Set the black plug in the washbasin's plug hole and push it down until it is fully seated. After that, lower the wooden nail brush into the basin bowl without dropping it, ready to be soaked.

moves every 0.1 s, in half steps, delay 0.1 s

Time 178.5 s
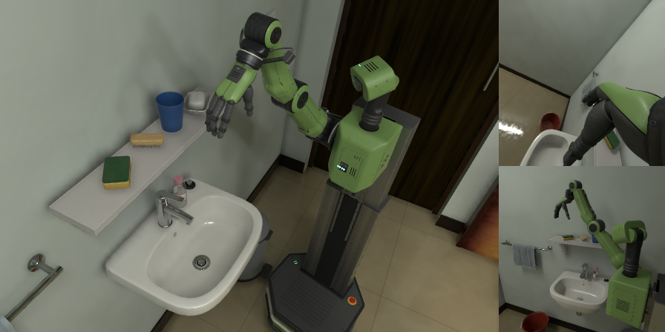C542 R506644441500600500437500422096t515488623i521606624m504606625r487607622e545654494

hold
R500496500e500496500
R500484500e500484500
R500470500e500470500
R502456500e507448509
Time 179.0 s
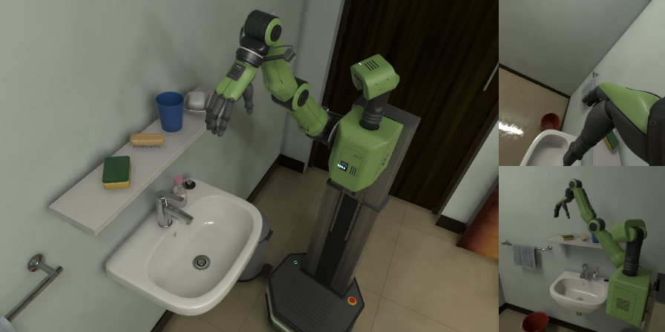C542 R505641441500600500437500422096t515488623i521606624m504606625r487607622e545653494

R502446500e523424529
R502444500e521426526
R500448500e509444511
R498452498e500456502
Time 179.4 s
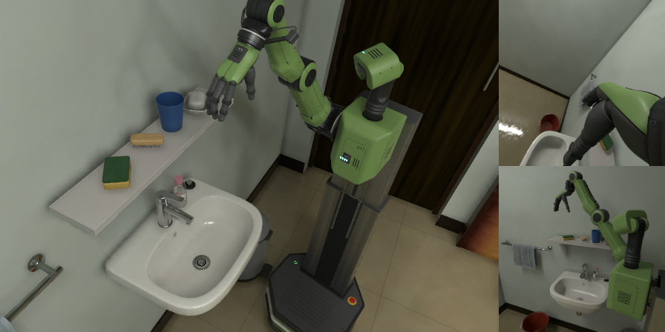C542 R506630442500600499437499422096t515488623i521606624m504606625r487607622e549639498

R496456496e500458500
R496458496e496460496
R500454498e498458498
R502452500e498458498
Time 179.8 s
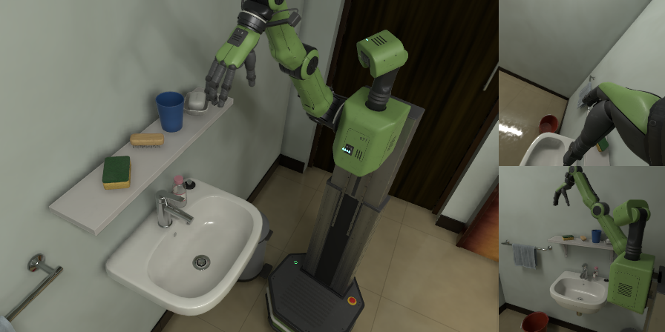C542 R505621441500600499437500422096t515488623i521606624m504606625r487607622e548629498

R502460500e484478480
R500476500e475502469
Re484506480
hold
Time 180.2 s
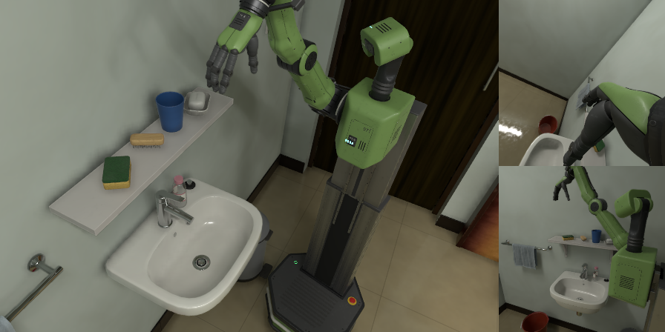C542 R506613442500600500437499422096t515488623i521606624m504606625r487607622e545624494

hold
R504496504
hold
R498500498t500505501i500496501m500495500r500495500
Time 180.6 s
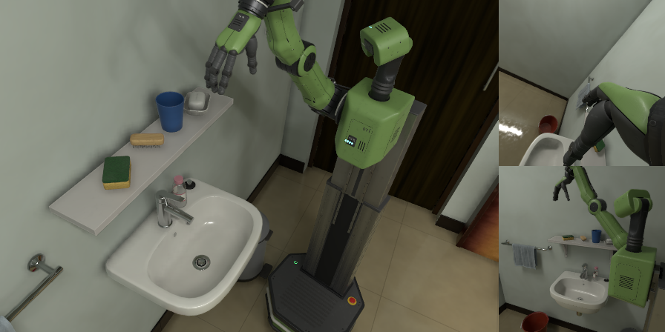C542 R506614442500600500437500422096t515488623i521606624m504606625r487607622e545624494

R489508491498504500500t500512501i500488501m500488500r500488500
R478518484494508497500i500487501m500488500r500488500
R462532476490514495500t500513500i500488500m500488500r500488500
R449542470487518495500t500512500i500489500m500488500r500488500
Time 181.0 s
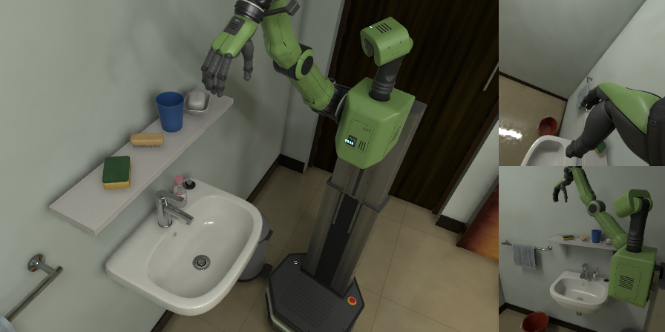C542 R502616439501600497434498425079t515499624i521593626m504595625r488595622e543626493

R437558467485522492500t500513500i500489500m500488500r500488500
R433574469483528490500t500513500i500489500m500488500r500488500
R436584475481530490500t500512500i500489500m500488500r500488500
R442590482483530490500t500503500i500498500m500499500r500495500
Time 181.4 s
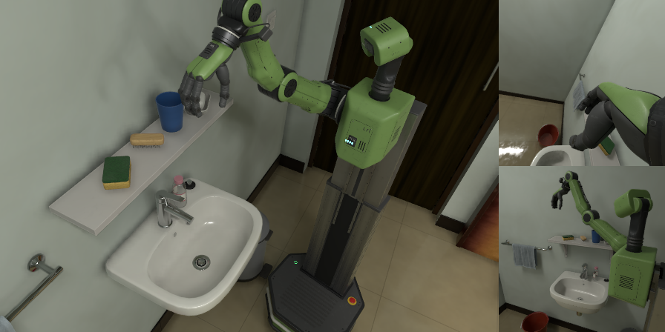C542 R489630432505599484421494439050t515515624i521579626m504580625r488580622e534641487

R449596491483532490500t501514498i500492499m500496499r500495500
R456598499483532490500t500502500i500497500m500496500
R461600508483532492500t500501500i500497500m500498500
R466602513485530492500t501511498i500491499m500495500
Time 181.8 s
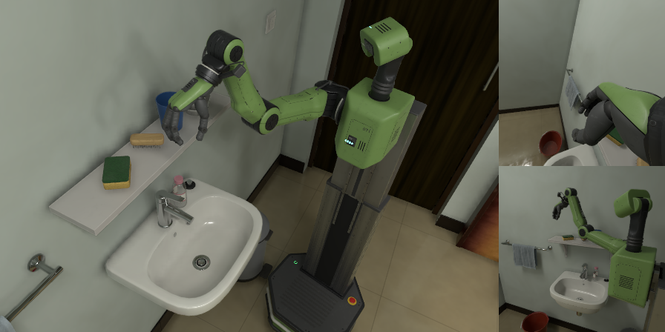C542 R479651430507595470409493460035t515524624i521573625m504574625r488574622e524666482

R474604519485530492500t500499500i500499500m500499500
R479602524487530493500i500501500
R487604531487528495500
R492602535488528495500
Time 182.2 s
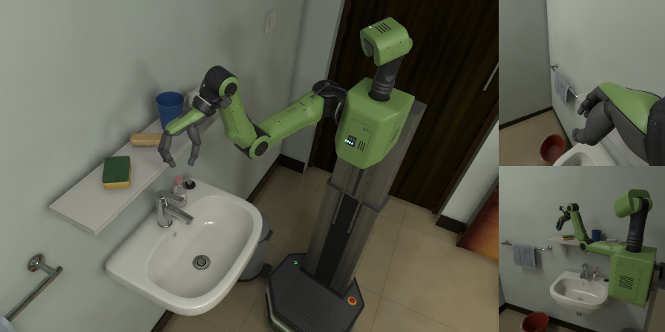C542 R473673434503591458402495482033t515523624i521571625m504572625r488573622e520692485

R496602540491528493500
R497600544491526493500
R501598546492526495500
R505596551495526493500
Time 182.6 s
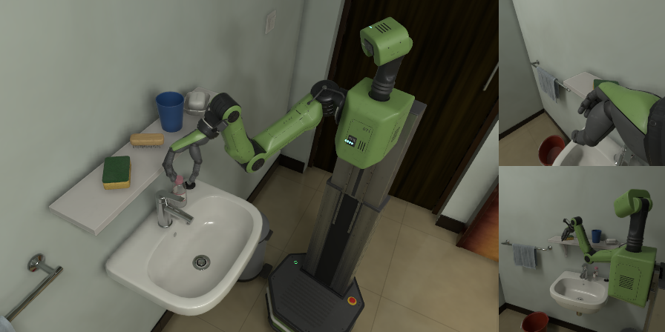C542 R472695443497587450400498503036t515522624i521572625m504573625r488573622e520715494

R508594555495526493500
R510592557497526494500
R510590559499524494500
R510586561501524494500
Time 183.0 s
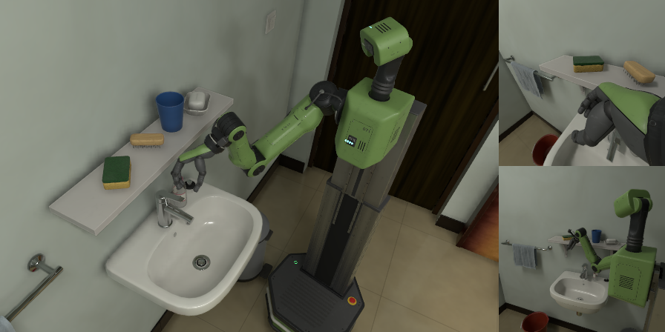C542 R474715455491585448403503522036t515522624i521572625m504573625r488573622e523734508

R509584563501526492500
R509584567501526492500
R509582569503526494500
R511580572505526494500
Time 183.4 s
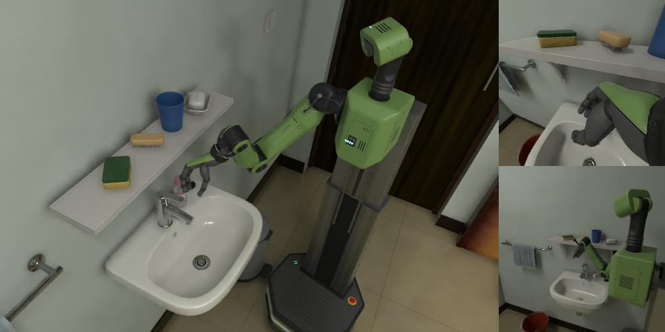C542 R476734469485586451409508541036t515522624i521572625m504573625r488573622e527745524

R510578573507526493500
R508576573507526493500
R508574575509526493500
R508572577511526493500
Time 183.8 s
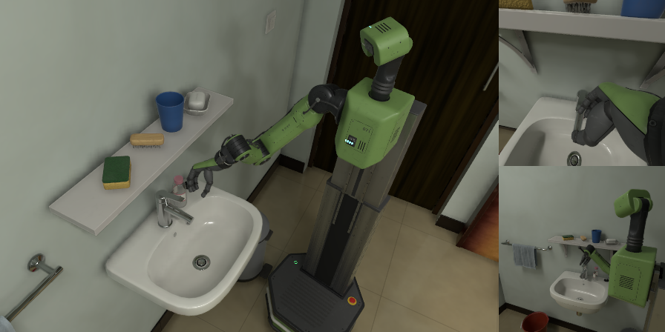C542 R478751485480588457419510558036t515522624i521572625m504573625r488573622e531751542

R506570579511526495500
R503568581511528495500
R499566584513528495500
R495564584514528498500
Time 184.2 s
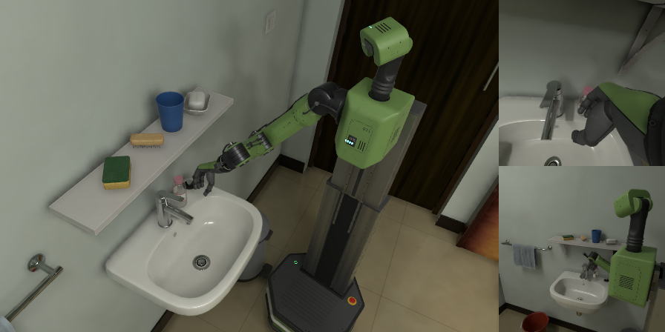C542 R479766502476592469433508574036t515522624i521572625m504573625r488573622e536752558

R493562586514528498500
R491558588514528499500
R487554587514526501500
R483552589514526501500
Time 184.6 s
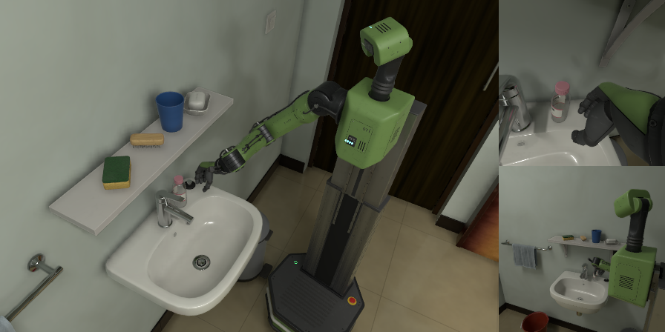C542 R477780522472595484450500586036t515522624i521572625m504573625r488573622e538749570

R480550590514526503500
R480546590514526503500
R483540581512522503500
R485532569510518505500
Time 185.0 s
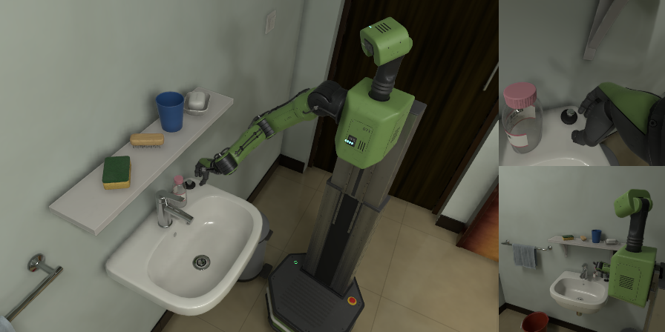C542 R473791541469595499467490594036t515522624i521572625m504573625r488573622e539746577

R491522549506512505500
R495512532504508502500
R497504514
R500500504
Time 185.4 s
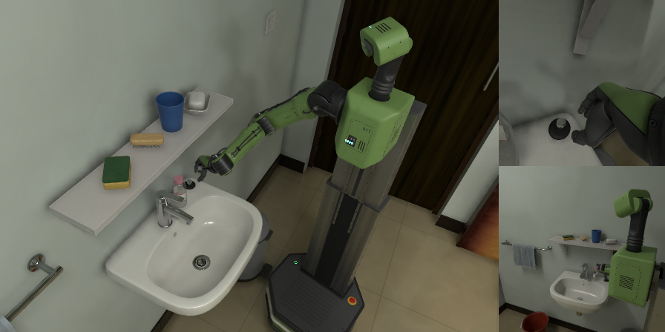C542 R470795551466594506476485596036t515522624i521572625m504573625r488573622e539744580

hold
hold
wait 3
R490504497
R479508494498500500500
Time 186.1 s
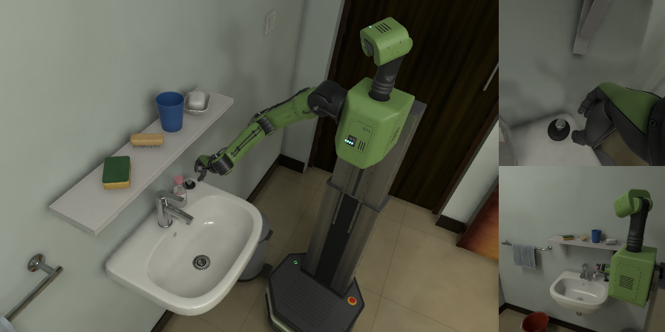C542 R471795551466594506476485596036t515522624i521572625m504573625r488573622e539744581

R463516492494500499500
R452524493494498499500
R460530498494498497500
R477530504494498499500
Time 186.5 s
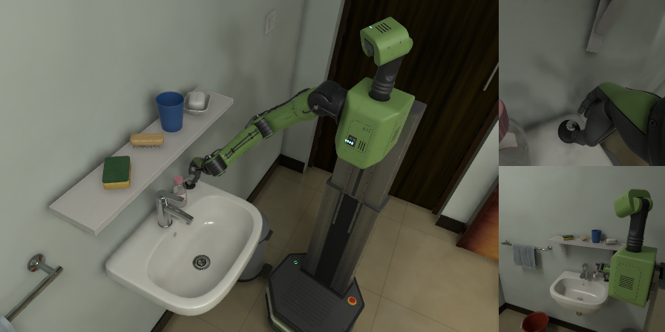C542 R463799550467594503475489596036t515522624i521572625m504573625r488573622e537745576

R491526505496498500500
R500520504
R500512500498498500500
hold
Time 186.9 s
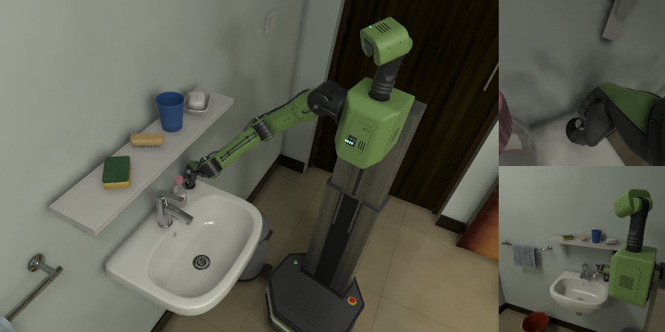C542 R460804550468595499474492596036t515522624i521572625m504573625r488573622e537746574

hold
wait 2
R502498498t500504500i500495500m500495500r500495500
R502498496
Ri500495500m500495500r500495500
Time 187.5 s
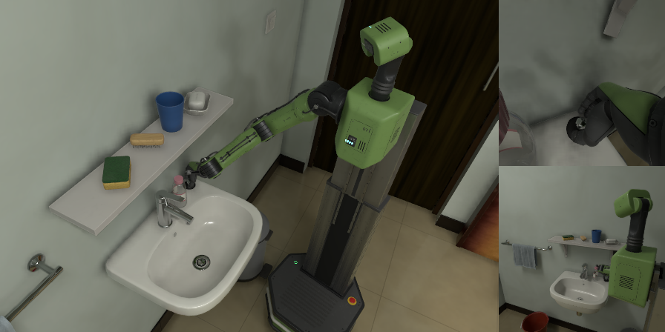C542 R460805550468595499473492596034t515522624i521571625m504572625r488572622e537747574

Rt500503500i500495500m500495500r500495500
Rt500503500i500495500m500495500r500495500
Ri500495500m500495500r500495500
Rt500503500i500495500m500495500r500495500
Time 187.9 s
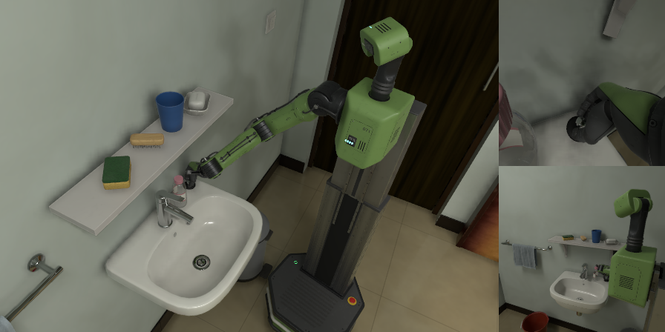C542 R460805550468595499473492596023t515527624i521564625m504565625r488565622e537747574

Rt500503500i500495500m500495500r500495500
Rt500504500i500499500m500495500r500495500
R500498500t500499500m500497500r500494500
R500486500502502500500t500505499i500496499m500500499
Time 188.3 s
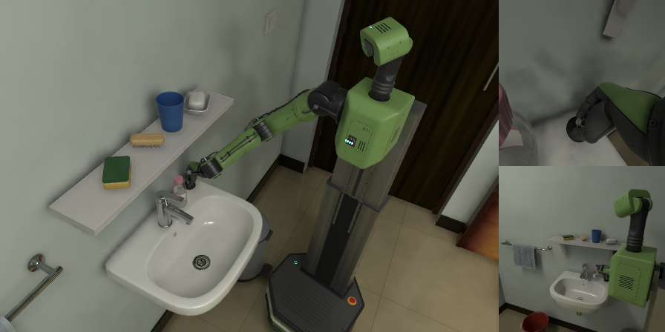C542 R460805550468595499473492596017t515528624i521561626m504560626r488560622e537747574

R502474496504500500500t500511497i500493498m500498498
R514468479502492500500t500511497
R530470463502482496500m500497499r500498500
R540478450499472494500t501509498i499494498m500496499
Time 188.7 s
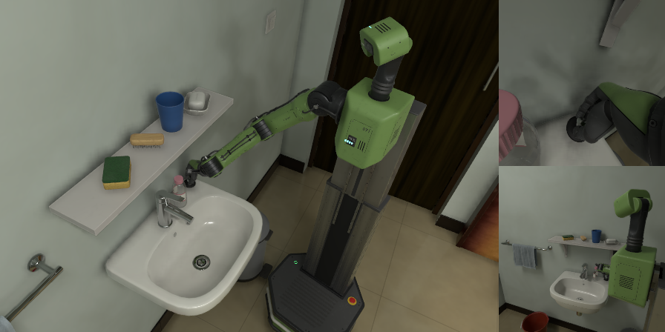C542 R461801548468595500471491595015t515529624i521560626m504560625r488555622e537746575

R543488440497466492500
R541494438495464491500t501509498
R535498437495464491500t501510498
R531502437495464493500i500493498
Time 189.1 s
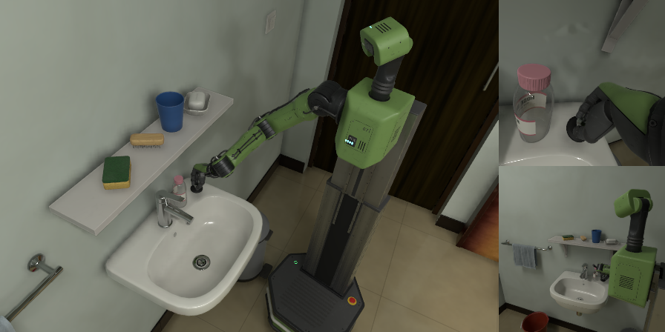C542 R470797536474596491449494586015t515529624i521559625m504560626r488553622e540747577

R527506438493464493500t501511497
R522514440493464493500
R518522440492464495500
R513528439492462495500
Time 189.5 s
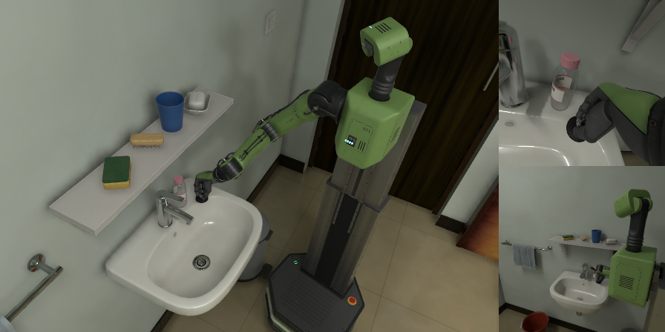C542 R476798523483597481428500569015t515530624i522559626m504560626r488553622e544750576

R509534439494462495500t501511497m501496498
R502538440494462497500t501512497i499492498m501495498
R498542439494464499500
R494546439496464502500i499492497
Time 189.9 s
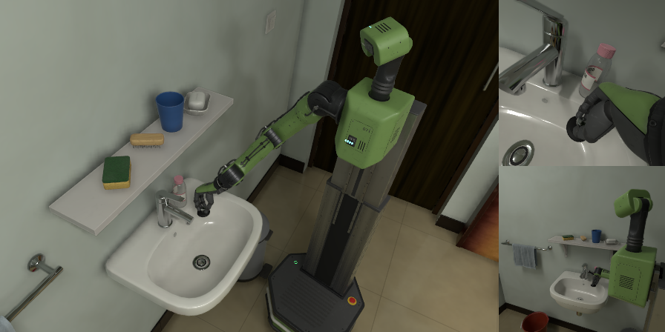C542 R478805509492596474412505546015t515530624i522559626m504560626r488553622e548755571

R492548439498462504500
R492550439497462506500
R495550437497464508500
R497550437497464510500
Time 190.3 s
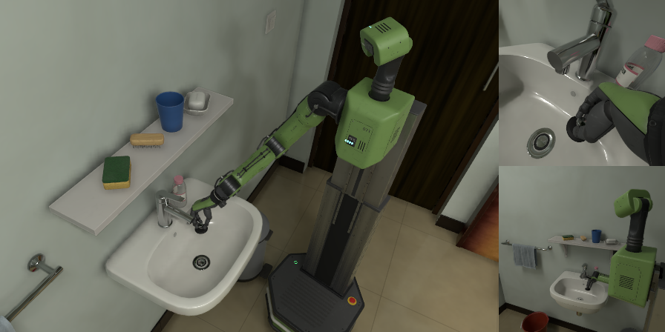C542 R477816496497595470402504520015t515529624i521559625m504559626r488553622e551760561

R499550438499466512500
R500546444499470512500
R501538452501474510500
R502526466501482508500
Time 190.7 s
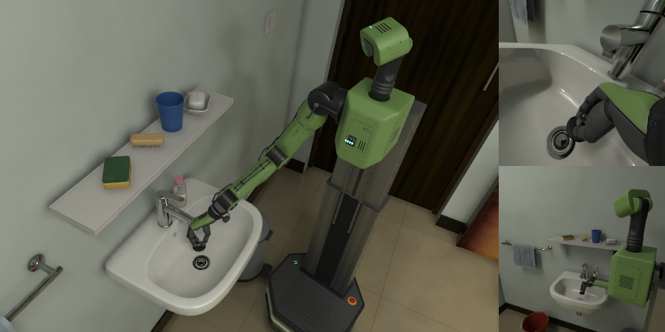C542 R476827483498595469400496494015t515529624i521559625m504559626r488553622e553763550

R500516478499488506500
R501508490
hold
hold
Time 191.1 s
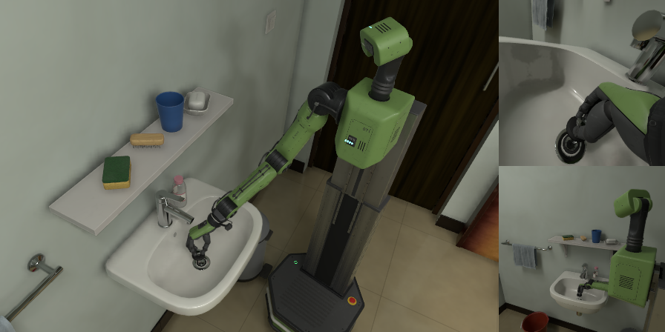C542 R476831477497595469402492485015t515529624i521559625m504559626r488553622e553763544

hold
R500500500
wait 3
R506510501500498500500
R510524499
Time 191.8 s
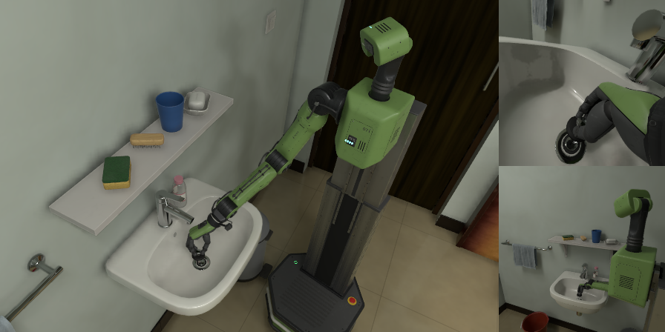C542 R476831477497595469402492485015t515529624i521559625m504559626r488553622e553763544

R514538501500498498500
R516542500500498498500
R512536501500498498500
R504524500
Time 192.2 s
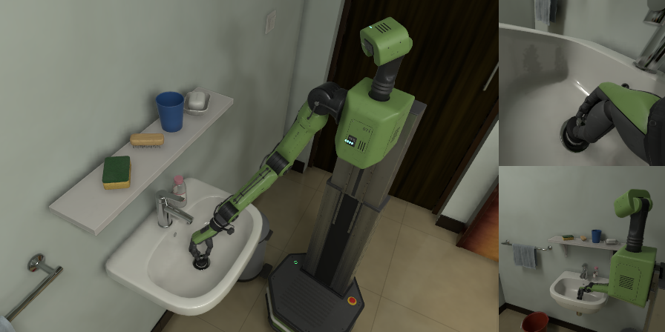C542 R479839477499595468402493483015t515529624i521559625m504559626r488553622e553764542

R500516500
R500512500
R500510500
R502510500
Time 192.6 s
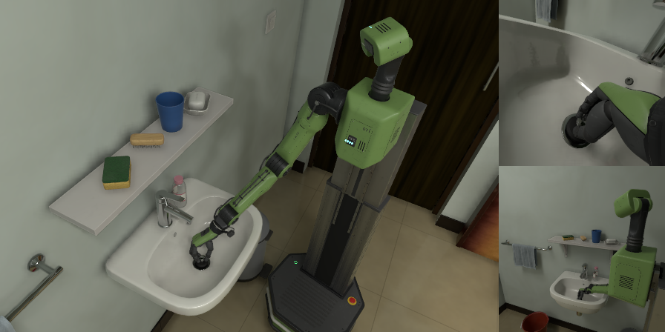C542 R479843477499595468402493482015t515529624i521559625m504559626r488553622e553764539

R502512500
R502516500
R504520502502500498500
R504524502t501514496i499494498m500497498r500502501
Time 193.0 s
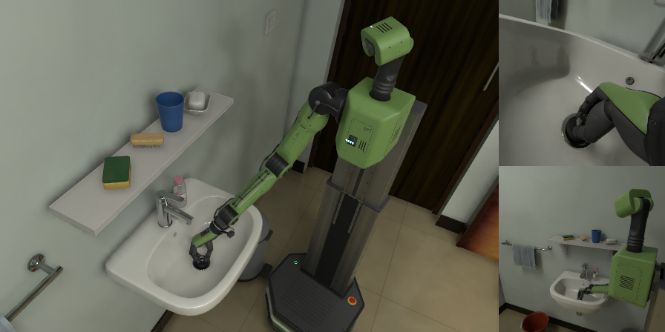C542 R479843477498595468402492482014t516529624i521558625m504558625r488552621e552763538

R506528503500500498500
R506530503
hold
hold
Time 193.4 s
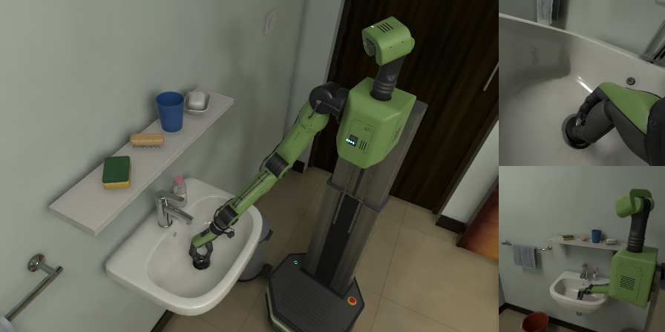C542 R479844477498595468402491481014t517529624i521558625m504558624r488551619e551763537

hold
R506518505t500507499i500496499m500499500r500501501
R506506503t500501500i500500501m500500501r500500501
R506502503t500498500i500501500m500501500r500501500
R506500503t500497500i500503500m500503500r500503500
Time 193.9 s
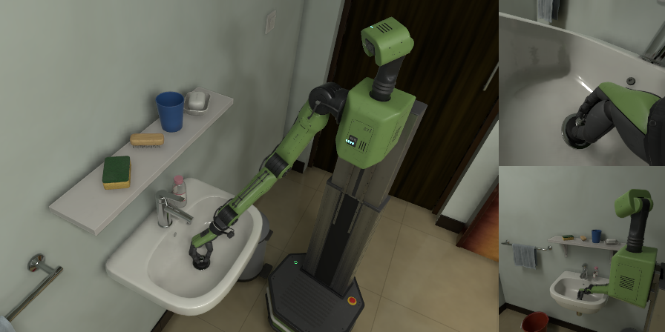C542 R479844477498595469402492481016t517528625i521559626m504558625r488551620e552763538

R506498503t500496499i500504499m500504499r500504500
R504496500t499493500i500510500m500509500r500509500
R502490500t499486500i499518499m500521500r500520502
R500482500t499480500i500526499m500525500r500526502
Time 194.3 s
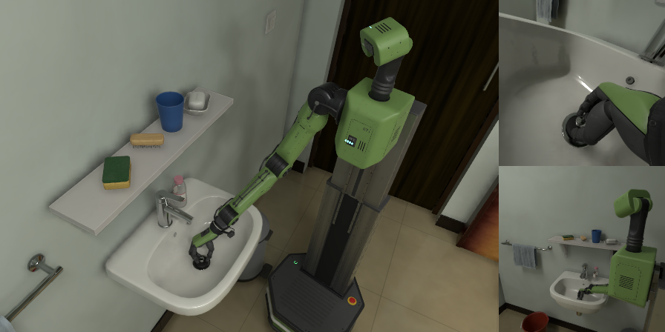C542 R479843477499595469402493482025t517523624i521565625m504563624r488556620e553764539

R500470500500502500500t499476500i500527500m500525501r500530502
R500458496t500479500i500524500m500524501r500527502
R510444477500496502500t500484499m500519500r500524500
R523436454498490504500t500490498i500506499r500516499
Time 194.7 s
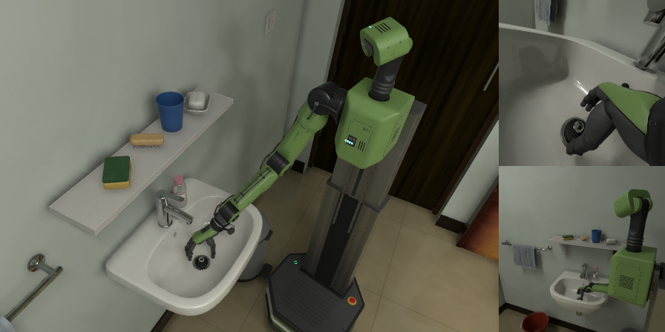C542 R479837477499595469402493483083t515498625i521597626m504594626r488590623e554764542

R529436433495486506500i500503499r500509498
R531438421495482508500m500502500
R523432418495482512500
R510424425495482513500
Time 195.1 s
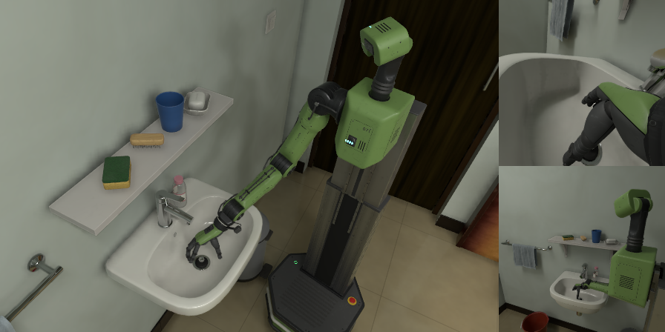C542 R485823464498594466404488474096t516488623i521603625m504606625r488606622e558765541

R499416438496484516500
R489408451496488516500
R482402460498490516500
R479400468502490516500
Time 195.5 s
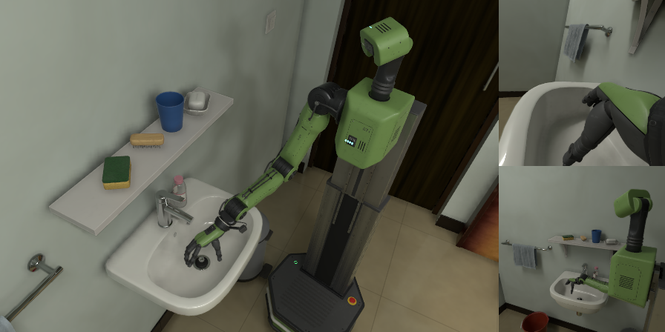C542 R484805451491592463410477463096t516488623i521604625m504607625r488607621e557765535

R479398474504492517500
R478396478504492517500
R480396482508492517500
R481396486510492515500
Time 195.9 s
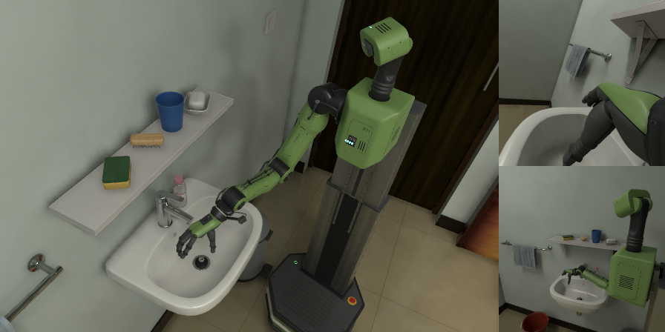C542 R479782445482592465416467457096t515488623i521604625m504607625r488607621e552763530

R481394488511494513500
R483394490511494513500
R485394492513494513500
R487396495513494513500
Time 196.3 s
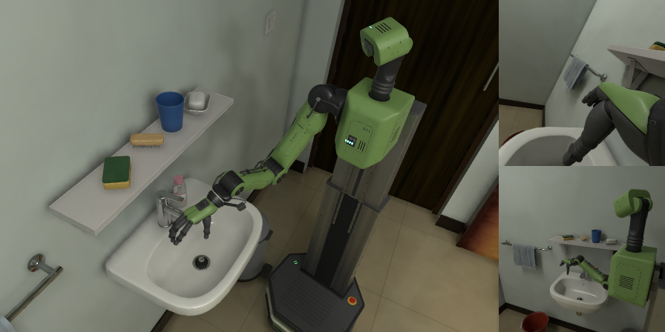C542 R475759442473592471422462450096t515488623i521604625m504607625r488607621e544758523

R490404497511494511500
R494418499509496509500
R496442502505498507500
R496464502504498504500
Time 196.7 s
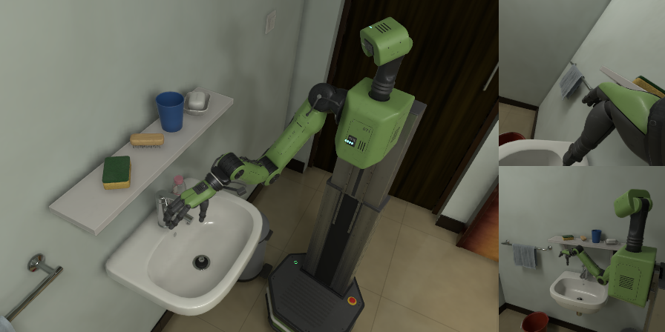C542 R472739442467592477428460444096t515488623i521604625m504607625r488607621e537751515

R498482500
hold
hold
hold
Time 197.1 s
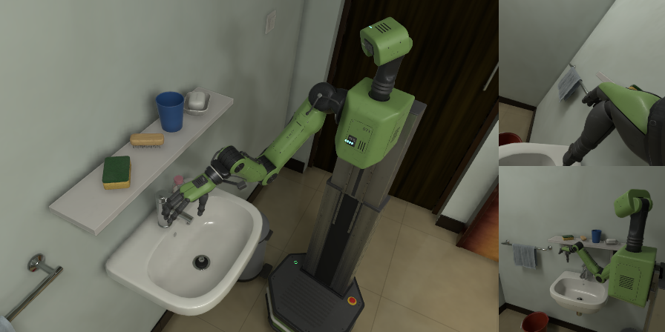C542 R472734442465591479429459442096t515488623i521604625m504607625r488607621e535749513

R500504500
R500514500e500512502
R500528500e500528500
R500542500e502542502
R500550500e504546504
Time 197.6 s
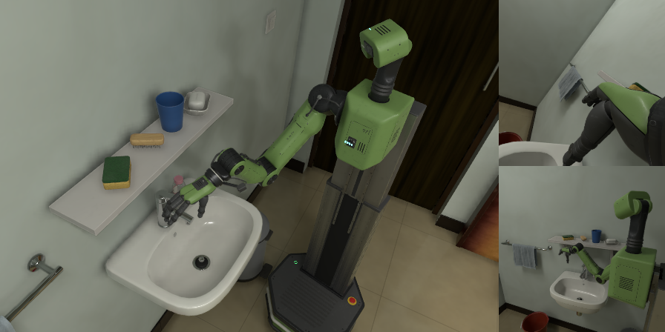C542 R472737442465591479429459442096t515488623i521604625m504607625r488607621e536751513

R500550500e504544504
R500540500e500540500
R502536500e498540498
R502530500e496538496
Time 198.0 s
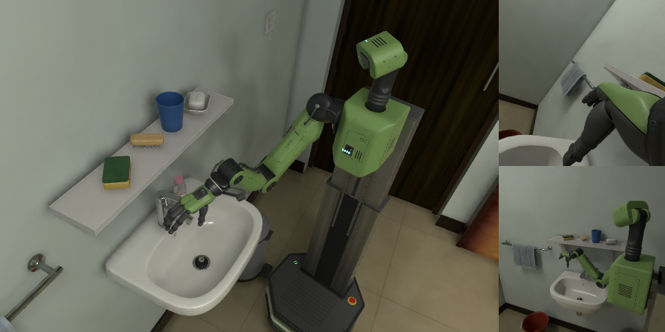C542 R472748442465591479429459442096t515488623i521604625m504607625r488607621e536761514

R500516500e496524496
hold
hold
hold
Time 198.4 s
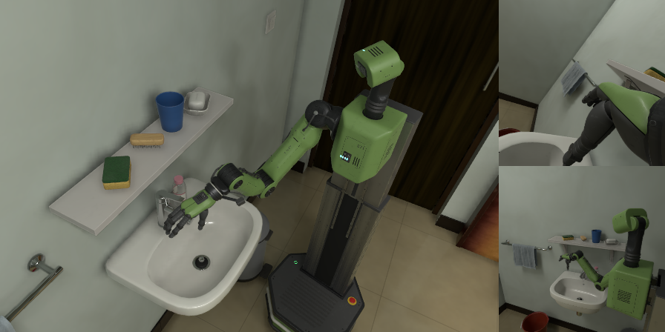C542 R472752442465591479429459443096t515488623i521604625m504607625r488607621e535766513

hold
hold
R498490502502500502500
R498474504506498505500
